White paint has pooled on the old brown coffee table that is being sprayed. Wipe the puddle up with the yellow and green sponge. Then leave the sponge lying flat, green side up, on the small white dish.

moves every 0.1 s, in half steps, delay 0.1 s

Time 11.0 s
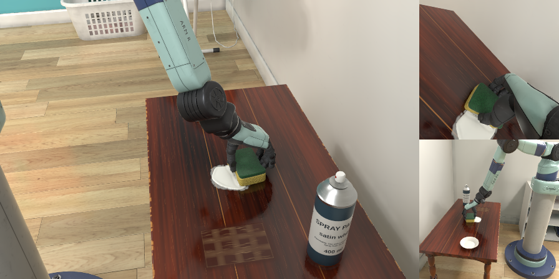C537 R516655436500600500592500539049t516511625i521576626m504574625r487571622l472585609e458517443

R483502493e494500505
R481502492e494500505
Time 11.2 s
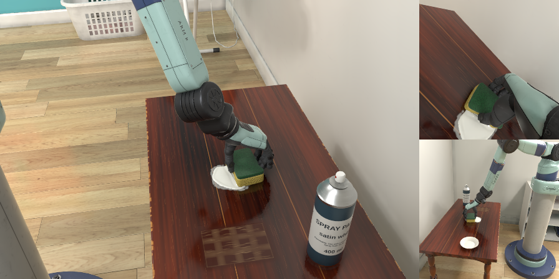C537 R515655435500600500592500539049t516511625i521576626m504574625r487571622l472585609e457517444

R483500495e494500507
R483500493e494500507
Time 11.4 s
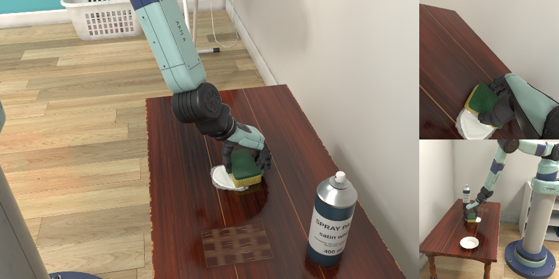C537 R513655434500600500592500539049t516511625i521576626m504574625r487571622l472585609e457517444

R483500493e494500507
R481500492e494498505
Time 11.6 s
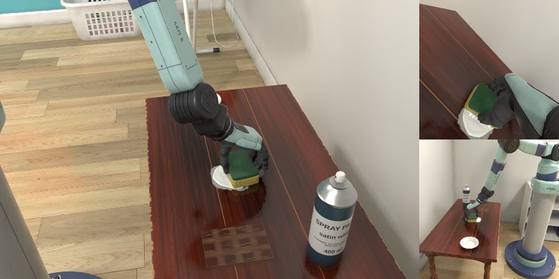C537 R512655434500600500592500539049t516511625i521576626m504574625r487571622l472585609e456517445

R481498492
R474488490
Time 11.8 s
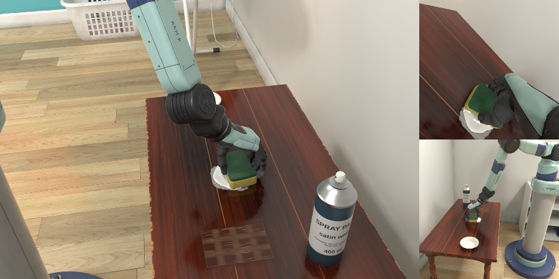C537 R511655433500600500592500539049t516511625i521576626m504574625r487571622l472585609e456517445

R464480487
R451482483
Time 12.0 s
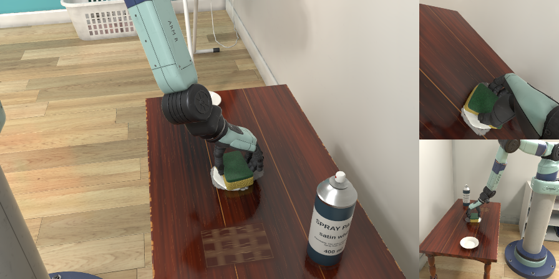C537 R508654432500600500592500539049t516511625i521576626m504574625r487571622l472585609e456517446

R442492478
R448508480
